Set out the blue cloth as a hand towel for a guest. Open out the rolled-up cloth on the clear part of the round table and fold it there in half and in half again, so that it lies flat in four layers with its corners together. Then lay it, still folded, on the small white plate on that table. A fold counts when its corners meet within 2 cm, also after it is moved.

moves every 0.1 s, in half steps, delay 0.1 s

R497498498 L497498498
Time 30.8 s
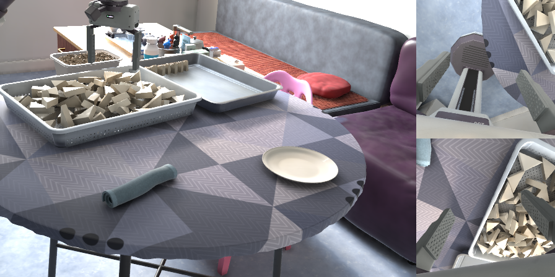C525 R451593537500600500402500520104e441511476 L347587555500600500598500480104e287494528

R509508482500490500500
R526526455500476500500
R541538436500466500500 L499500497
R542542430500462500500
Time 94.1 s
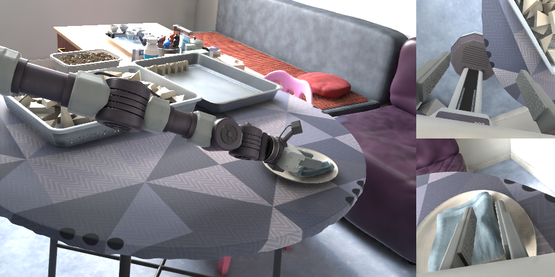C525 R586641522587534536539500408029e466595480 L347587555500600500598500480104e287494528

R492478495499502502504
R485462493498504506523
R471450501496506514500
R459452517493506522534
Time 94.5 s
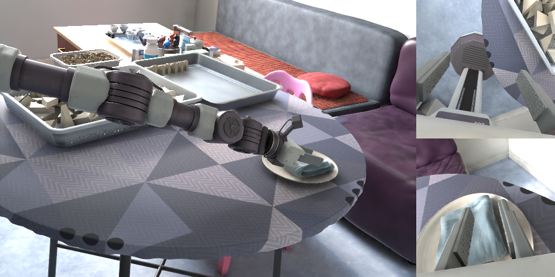C525 R584635522586538533536500407045e468586472 L347587555500600500598500480104e287494528

R453452525490506527500
R451454528490508527536
R451454528490508527500
R455456526491508525500
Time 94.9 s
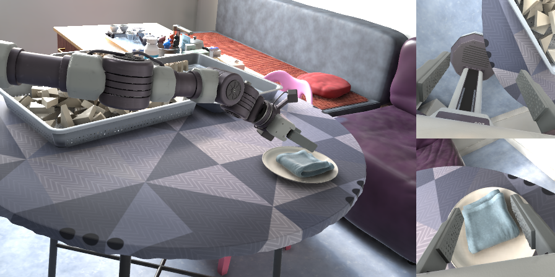C525 R575626527579555526531500405081e469578470 L347587555500600500598500480104e287494528

R469470516494504517500
R485488505497502508500
hold
R498498499
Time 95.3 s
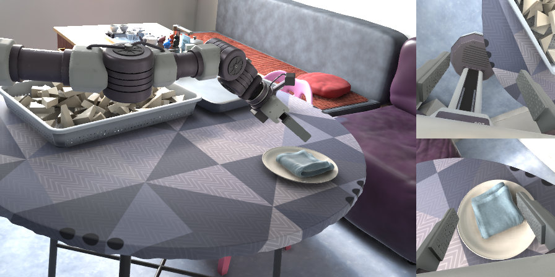C525 R571623529575562523529500404090e469575474 L347587555500600500598500480104e287494528

hold
R502512504502498497471
R513540506505494489500
R521562508506492483460
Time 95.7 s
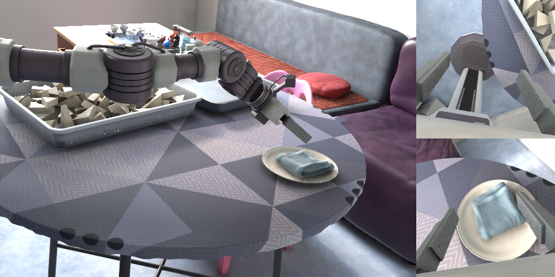C525 R573626530577559525530500405090e469577474 L346587555500600500598500480104e287494528

R524568510507490481460
R518552509505490484460
R506526502
R498502499502498497460
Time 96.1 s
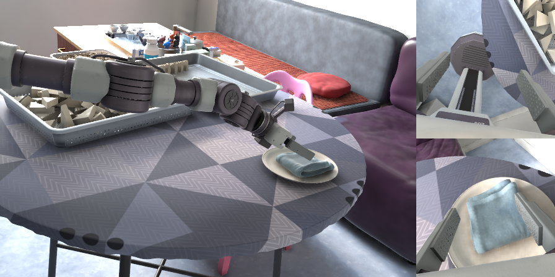C525 R577637532580551531536500407077e468584476 L347587555500600500598500480104e287494528

R495494497501500498460
R497496498500500500464
hold
hold
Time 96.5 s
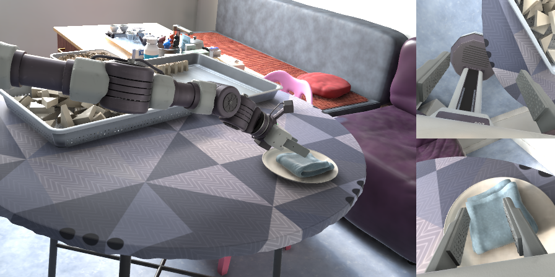C525 R577637532581550531536500407041e468584476 L347587555500600500598500480104e287494528

hold
hold
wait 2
R498498499
hold
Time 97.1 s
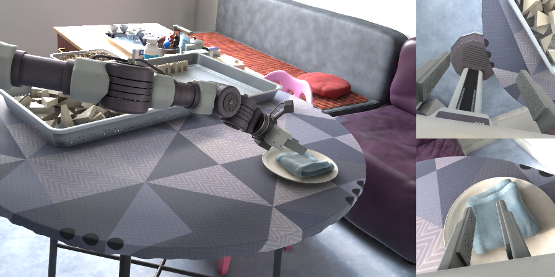C525 R577637532581550531536500407032e468584476 L347587555500600500598500480104e287494528

hold
hold
R499512502
R501528503500502500497
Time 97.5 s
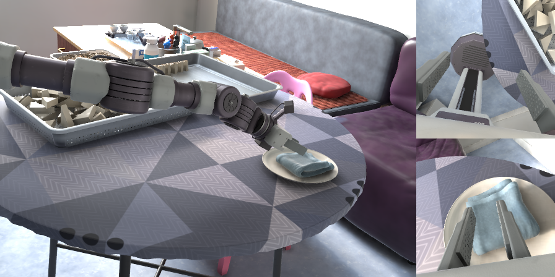C525 R577637532581550531536500407032e468585477 L347587555500600500598500480104e287494528

R500536504
R499528502500500500490
R497516501
R497504498501500498490
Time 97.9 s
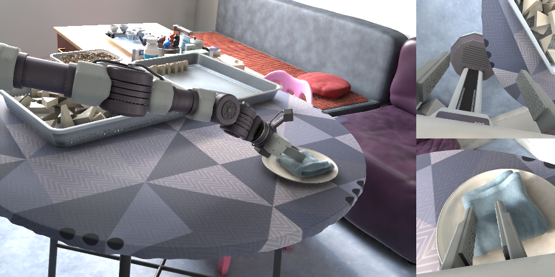C525 R578644533580551531536500407022e467589482 L347587555500600500598500480104e287494528

R498500499
R499498497500500500491
R499498497
R499498497
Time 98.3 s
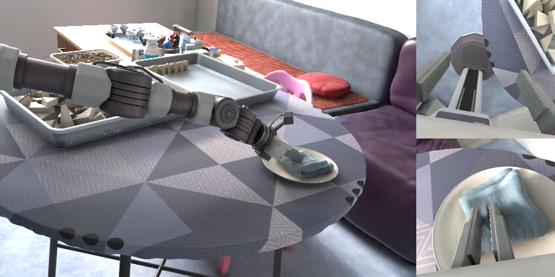C525 R579645533581550531536500407007e466590484 L347587555500600500598500480104e287494528

R497498498
hold
hold
R495496497500500500495
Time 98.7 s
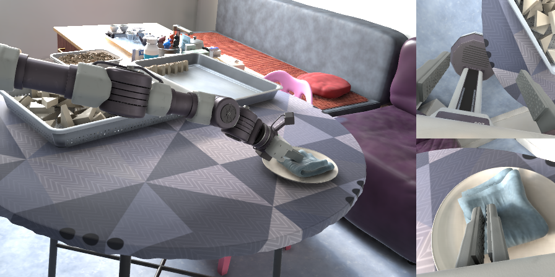C525 R579645533581550531536500407007e466590485 L347587555500600500598500480104e287494528

hold
hold
R496498500
hold
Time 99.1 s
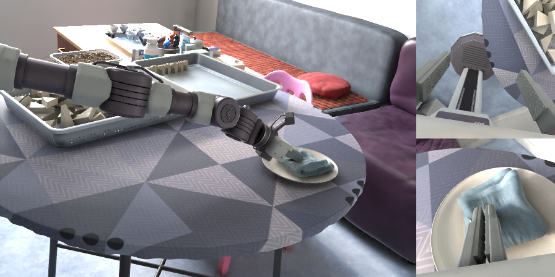C525 R579645533581550531536500407003e466590485 L347587555500600500598500480104e287494528

hold
R495494497499500497500
R498484496503500488500
R499474497508500479500
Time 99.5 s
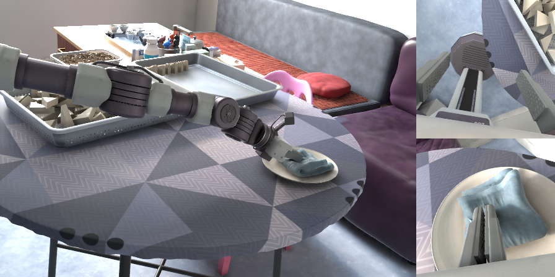C525 R579645533581549531536500407003e466590483 L347587555500600500598500480104e287494528

R504474500512500477500
R511480505510500480500
R516488508505500484500
R515494507502500489500
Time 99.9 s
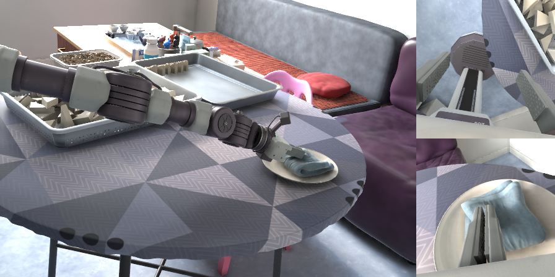C525 R581641534587535533536501407003e466594483 L347587555500600500598500480104e287494528

R506496502502500494500
R498494499
hold
hold
